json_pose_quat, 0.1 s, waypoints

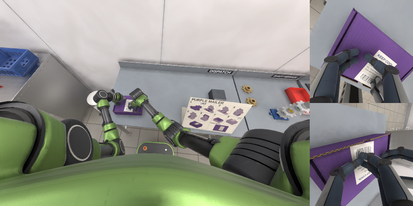R 437 230 93, 1 62 -79, 1 79 62, 0, tips 0 -4 144, 12 4 146, -12 4 146. L 479 320 98, 17 0 -98, 50 -86 9, 14, tips 0 16 146, 12 -15 146, -12 -15 147. Base. Camera 92 3 902, 44 3 -90, 7 -100 0
{"right": {"position": [0.437, 0.230, 0.093], "rotation": [0.003, 0.007, 0.945, 0.328], "gripper": 0.000, "thumb": [0.000, -0.004, 0.144], "index": [0.012, 0.004, 0.146], "middle": [-0.012, 0.004, 0.146]}, "left": {"position": [0.479, 0.320, 0.098], "rotation": [0.022, 0.962, 0.259, 0.084], "gripper": 0.014, "thumb": [0.000, 0.016, 0.146], "index": [0.012, -0.015, 0.146], "middle": [-0.012, -0.015, 0.147]}, "base": [0.000, 0.000, 0.000]}

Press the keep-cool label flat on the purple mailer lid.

{"right": {"position": [0.456, 0.229, 0.091], "rotation": [-0.002, 0.010, 0.945, 0.326], "gripper": 0.001, "thumb": [0.000, 0.001, 0.142], "index": [0.012, -0.002, 0.144], "middle": [-0.012, -0.002, 0.144]}, "left": {"position": [0.477, 0.320, 0.088], "rotation": [0.024, 0.961, 0.264, 0.085], "gripper": 0.025, "thumb": [0.000, 0.017, 0.146], "middle": [-0.012, -0.036, 0.152]}}
